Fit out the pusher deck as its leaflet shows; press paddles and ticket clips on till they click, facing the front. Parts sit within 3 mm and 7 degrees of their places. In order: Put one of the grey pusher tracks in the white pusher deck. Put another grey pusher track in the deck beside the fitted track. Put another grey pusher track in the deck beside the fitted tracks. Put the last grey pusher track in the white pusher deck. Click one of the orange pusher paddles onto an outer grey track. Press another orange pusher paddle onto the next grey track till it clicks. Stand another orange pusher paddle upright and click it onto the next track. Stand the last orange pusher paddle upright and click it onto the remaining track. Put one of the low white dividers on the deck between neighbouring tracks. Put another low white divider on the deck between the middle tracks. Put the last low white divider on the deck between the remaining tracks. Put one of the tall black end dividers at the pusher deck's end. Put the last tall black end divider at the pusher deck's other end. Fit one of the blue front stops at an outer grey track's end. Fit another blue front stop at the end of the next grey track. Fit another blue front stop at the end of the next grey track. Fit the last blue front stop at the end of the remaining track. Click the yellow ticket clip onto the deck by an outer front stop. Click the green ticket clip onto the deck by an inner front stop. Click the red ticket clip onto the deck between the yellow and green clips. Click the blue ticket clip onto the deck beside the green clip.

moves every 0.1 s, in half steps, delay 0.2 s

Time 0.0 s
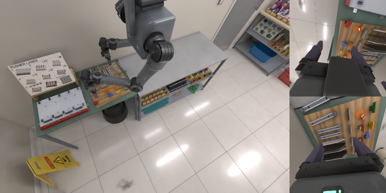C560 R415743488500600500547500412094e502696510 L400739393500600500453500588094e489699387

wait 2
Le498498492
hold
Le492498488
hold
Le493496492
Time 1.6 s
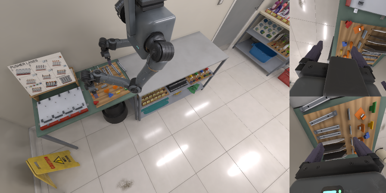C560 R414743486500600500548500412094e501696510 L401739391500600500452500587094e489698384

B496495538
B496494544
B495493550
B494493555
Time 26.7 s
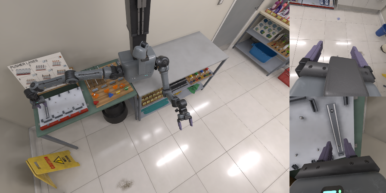C560 R268786385488599494412486454039e356712417 L597773328525562426405500468094e569800433

R543476583505498494500
R541488579503498495500
R537494572503498495500
R531500559
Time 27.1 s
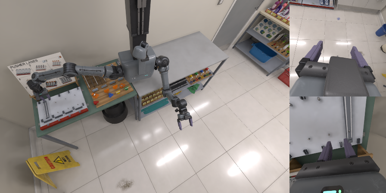C560 R277780402490599495413489452039e363695418 L597773329525562426405500468094e569800433

R524502543503500495500
R512502524
hold
hold
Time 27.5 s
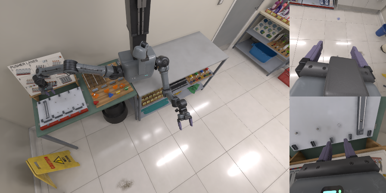C560 R282780412493600496413492452039e365690419 L597773329525562426405500468094e569800433

hold
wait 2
B500502501
B499508501
B497517500
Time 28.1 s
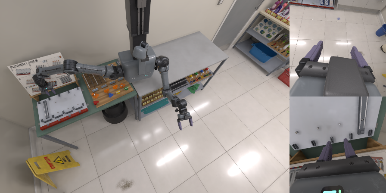C560 R282780412493600497413493452039e365690419 L597773329525562426405500468094e570800434

B495526500
B494534500
B493541500
B493548500
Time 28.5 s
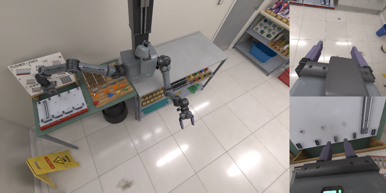C560 R289780416493600497413493452039e375690425 L605773333526562426405500467094e579800439

B492554500
B490558501
B490562501
B490565500
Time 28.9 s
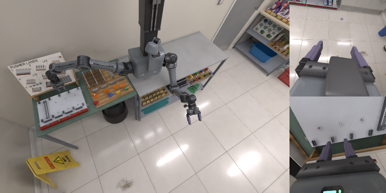C560 R310780426493600496413493452039e396690436 L625773343526562426405500467094e600800450

R502500499 B489566500
B489566500
B490566501
B491564501
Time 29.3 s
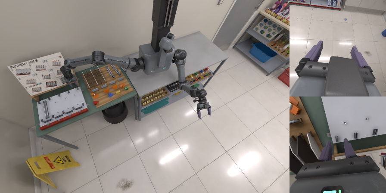C560 R336780440494600496413493452039e422690450 L651773358526562426406500467094e627800465

B491561500
B491557500
B492552500
B493546500
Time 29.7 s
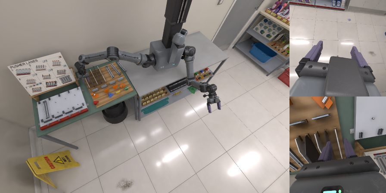C560 R362780454494600496413493452039e447690463 L677773371526562426406500467094e651800478

B494539500
B495531501
B497522501
B498514500
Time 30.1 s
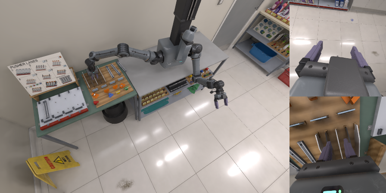C560 R380780463494600497413493451039e463690471 L695773381526562426406500467094e668800486

B499506499
hold
hold
hold
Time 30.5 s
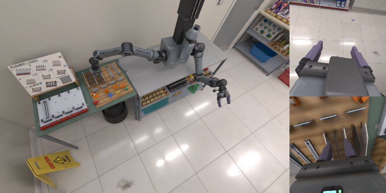C560 R384780466493600496413493451039e467690473 L699773383526562426406500467094e671800488

hold
hold
hold
hold
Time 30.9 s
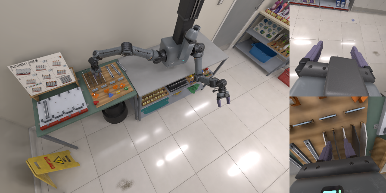C560 R384780465494600497413493451039e466690473 L699773383526562426406500467094e671800488

R510500520
R522502543501500497500
R532506563503500495500
R538508574503498495500
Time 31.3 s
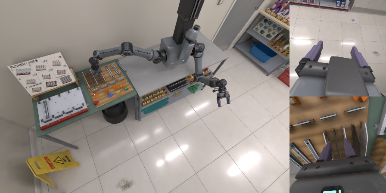C560 R385780468494600497413493451039e468688473 L699773383526562426406500467094e671800488

R542508581503498495500
R544510587503498495500
R544516589503498495500
R543520585503498495500
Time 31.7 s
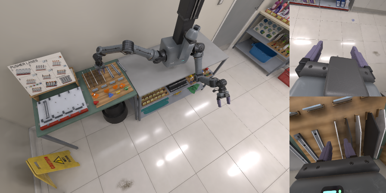C560 R394782485497600498413497450039e470685474 L699773383526562426406500467094e671800488

R538528574
R530536558
R519542534
R506540513
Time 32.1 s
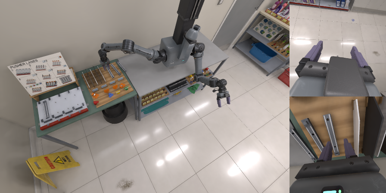C560 R403787503499600499414499449039e468686475 L699773383526562426406500467094e671800488

R501524502502500499500
hold
hold
hold
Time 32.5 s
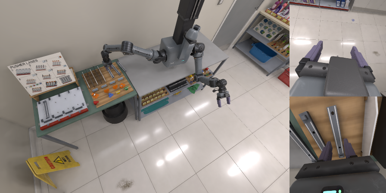C560 R404794506500600500414500449039e467689475 L699773383526562426406500467094e671800488

hold
R500500500
hold
R499500503
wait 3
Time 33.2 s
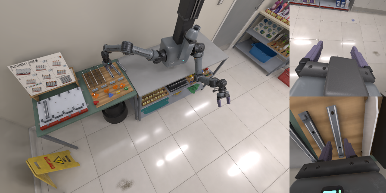C560 R404794506500600500414500449039e466689475 L699773383526562426406500467094e671800488

R500518500
R500536500500498500500
R500542500
R499540498
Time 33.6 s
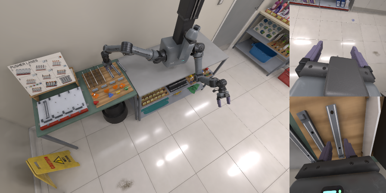C560 R404798506500600500414500449039e465691475 L699773383526562426406500467094e671800488

R499532498
R500522500
hold
R500504500
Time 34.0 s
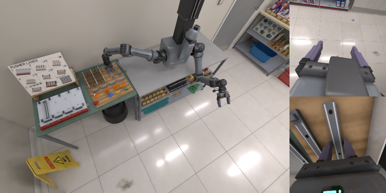C560 R404805506500600500414500448039e463695475 L699773383526562426406500467094e671800488

R500500500500500500461
R500500500
hold
hold
hold
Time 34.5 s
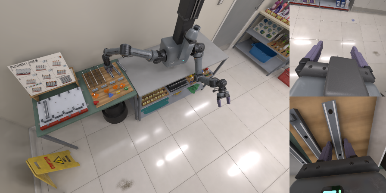C560 R404805506500600500414500448039e463696475 L699773383526562426406500467094e671800488

hold
hold
hold
R500476500
R499450496
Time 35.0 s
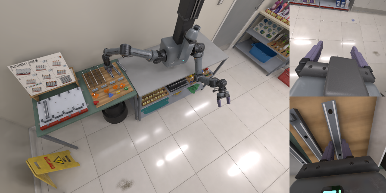C560 R404805506500600500414500448027e463696475 L699773383526562426406500467094e671800488

R494434481
R490430461
R483436438500502500500
R479450419
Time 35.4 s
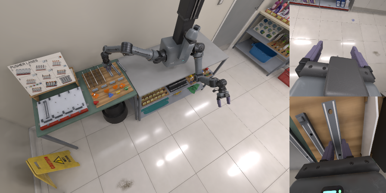C560 R403792502500600500414500448027e468688474 L699773383526562426406500467094e671800488

R475464407500502500500
R474474403500504500500
R474480401
R475482401498502501500
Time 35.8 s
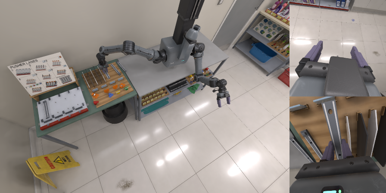C560 R398783482500600501413500450027e471685471 L699773383526562426406500467094e671800488

R478486408498502501500
R479488419500502500500
R481490433500502500500
R486492450
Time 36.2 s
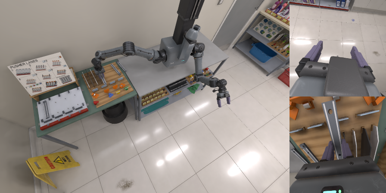C560 R393780462500600500412501452027e470687469 L699773383526562426406500467094e671800488

R494496473
hold
hold
hold
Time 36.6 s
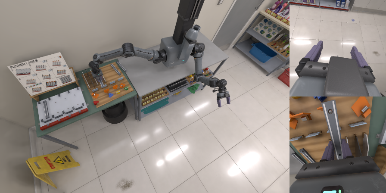C560 R391779455500600500412500452027e469689468 L699773383526562426406500467094e671800488

B500499500
B501495500
B502488500
B503479500
B505471500
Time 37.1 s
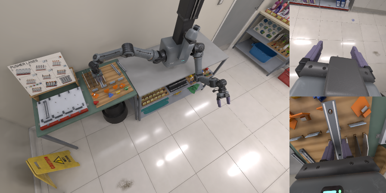C560 R389779454500600500412500452027e467689467 L697773382526562426406500467094e669800487

B506463500
B507456500
B508450501
B509445501
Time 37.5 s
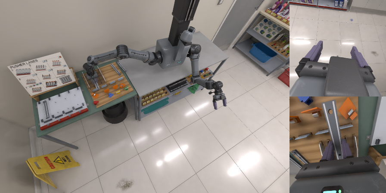C560 R375779446500600500412500452027e453689459 L683773375526562426406500467094e654800479

B510440500
B510437500
B510435500
B511433501
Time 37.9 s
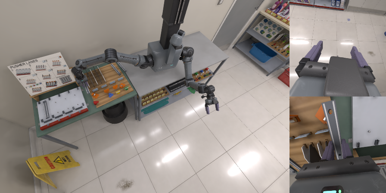C560 R351779433500600500412500452027e430689446 L659773362526562426406500467094e631800467

B511433501
B510435500
B510437500
B510439500
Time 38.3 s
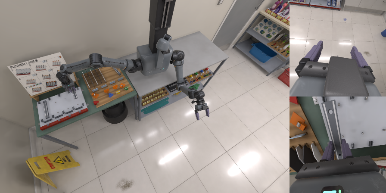C560 R324778418500600500412500452027e403689432 L633773347526562426406500467094e604800452

B509443500
B508449501
B507455501
B506461500
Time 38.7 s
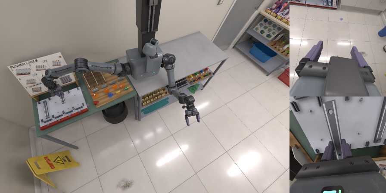C560 R301778405500600500412500452027e380689419 L610773335526562426406500467094e582800440

B505469500
B503484500
hold
hold
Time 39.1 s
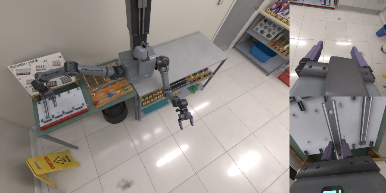C560 R288778398500600500412500452027e368689413 L597773328526562426406500467094e570800433

R508506504500502500500
hold
hold
hold
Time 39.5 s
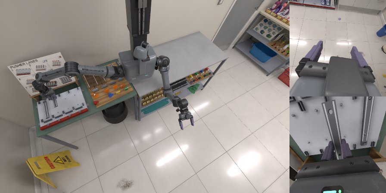C560 R291779399500600500412500453027e369688413 L599773329526562426406500467094e570800434

hold
hold
hold
R492494480
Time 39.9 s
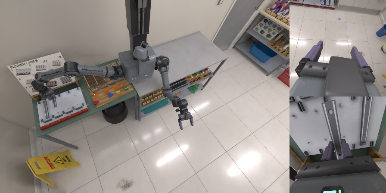C560 R290779399500600500412500453027e369689413 L599773329526562426406500467094e570800434

R486496462500502500500
R484516463
R487538471500502500500
R493558485
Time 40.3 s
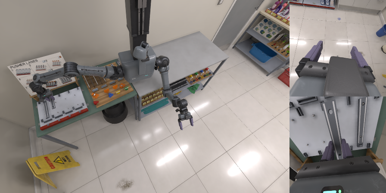C560 R288780393500600500412500453027e366692412 L598773329526562426406500467094e570800434

R497566497
R499560503
R499544503
R500524500
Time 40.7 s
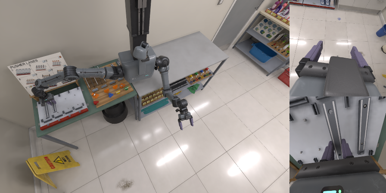C560 R287793391500600500411500454027e363700410 L599773329526562426406500467094e570800434

hold
hold
hold
hold
hold
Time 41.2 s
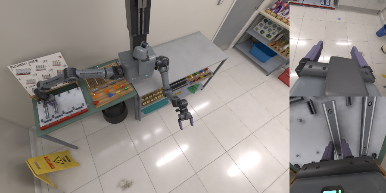C560 R287796391500600500411500454027e363701410 L599773329526562426406500467094e570800434

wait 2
R501510502
R501520502
R501522502
R500520500
R499518498
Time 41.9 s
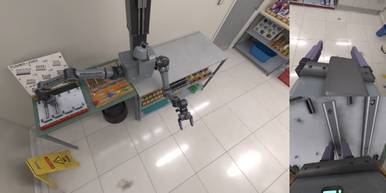C560 R287799391500600500411500454027e362703409 L598773329526562426406500467094e570800434

R500516500
hold
hold
R500500500
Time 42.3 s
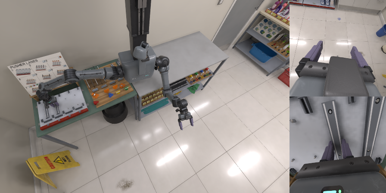C560 R287802391500600500411500454027e362705409 L599773329526562426406500467094e570800434

hold
R500500500501500502512
hold
R500500500500500500500
hold
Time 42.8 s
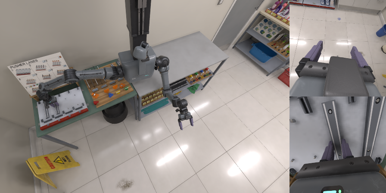C560 R287802391499600500411500454027e362705409 L598773329526562426406500467094e570800434

hold
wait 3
L500498500
R500494500e500494500 L500494500e500494500
R500488500e500486500 L500488500e500486500
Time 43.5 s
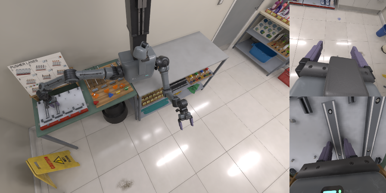C560 R287802391500600500411500454039e362705409 L598773329526562426406500467094e570800433

R500480500e500480500 L500480500e500480500
R500476500e500476500 L500474500e500474500
R500468500e500468500 L500468500e501468502
R500462500e500462500 L500464500e501462502
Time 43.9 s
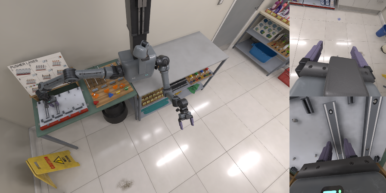C560 R287799391500600500411500454039e362700409 L598769329526562426406500467094e570796433

R500458500e500458500 L500458500e500458500
R500452500e500456500 L500452500e501456497
R500450500e503454501 L500450500e503456495
R500454500e501456502 L500454500e503458497
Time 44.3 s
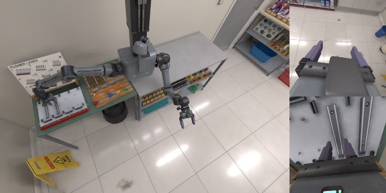C560 R287790391500600500411500454039e362691409 L598760329526562426406500467094e570786433

R500460500e500460500 L500460500e502460499
R500462500e500462500 L500462500e500460500
R500460500e500462500 L500462500e500460500
R500460500e500460500 L500460500e500460500
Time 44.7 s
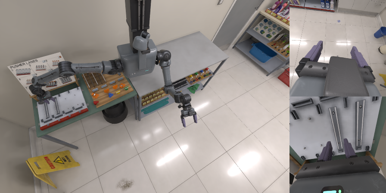C560 R287780391500600500411500454039e362682409 L599750329526562426406500467094e571777433

R500462500e500462500 L500462500e499462503
R500460500e500460500 L500460500e500460500
R500462500e500460500 L500462500e500460500
R500460500e500460500 L500460500e500460500
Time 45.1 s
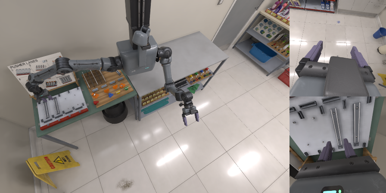C560 R287771391500600500411500454039e362673409 L599741329526562426406500467094e571768433

R500460500e500462500 L500460500e500460500
R500460500e500462500 L500460500e500460500
R500460500e500460500 L500460500e500460500
R500460500e500460500 L500460500e500460500
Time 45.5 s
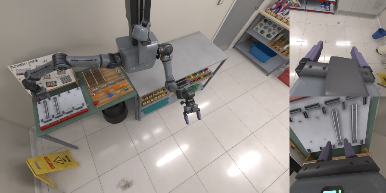C560 R287762391500600500411500454039e362664409 L598732329526562426406500467094e571759433

R500460500e500460500 L500460500e500460500
R500462500e500460500 L500462500e501462502
R500462500e500462500 L500462500e501462502
R500462500e500462500 L500462500e500462500
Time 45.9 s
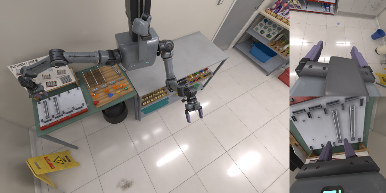C560 R287753391500600500411500454039e362655409 L598723329526562426406500467094e571750433

R500462500e500462500 L500462500e498462501
R500460500e500460500 L500460500e500460500
R500460500e500460500 L500460500e500460500
R500460500e500460500 L500458500e499460498
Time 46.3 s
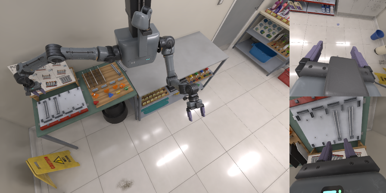C560 R287744391500600500411500454039e362646409 L599715329526562426406500467094e571741433

R500460500e500460500 L500462500e500460500
R500460500e500460500 L500460500e500460500
R500460500e500460500 L500460500e500460500
R500460500e500460500 L500458500e500460500
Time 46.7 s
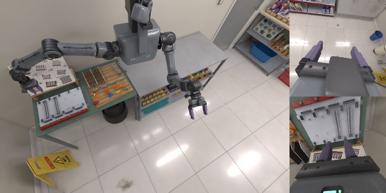C560 R287735391500600500411500454039e362637409 L598706329526562426406500467094e571732433

R500460500e500460500 L500460500e500460500
R500462500e500462500 L500462500e500460500
R500460500e500460500 L500462500e500460500
R500460500e500460500 L500460500e500460500
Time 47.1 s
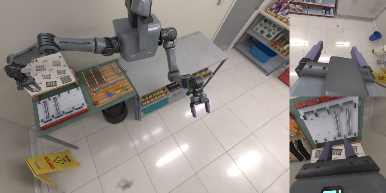C560 R287726391500600500411500454039e362628409 L599696329526562426406500467094e571723433

R500460500e500460500 L500460500e500460500
R500462500e500462500 L500460500e500460500
R500460500e500460500 L500460500e500460500
R500460500e500460500 L500460500e500460500
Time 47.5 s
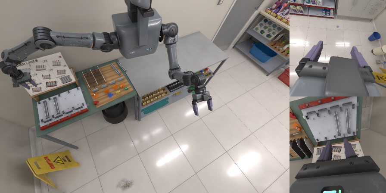C560 R287717391500600500411500454039e362619409 L598688329526562426406500467094e571714433

R500462500e500462500 L500464500e499462503
R500468500e498466501 L500468500e497464505
R500476500e497470499 L500474500e495468506
R500482500e498478501 L500482500e497478503
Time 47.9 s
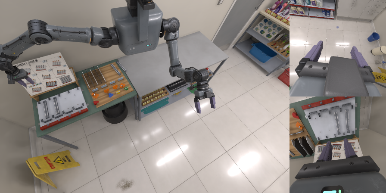C560 R287709391500600500411500454039e362611409 L598679329526562426406500467094e570706433

R500488500e500488500 L500490500e500488500
L500494500e502496499
hold
hold
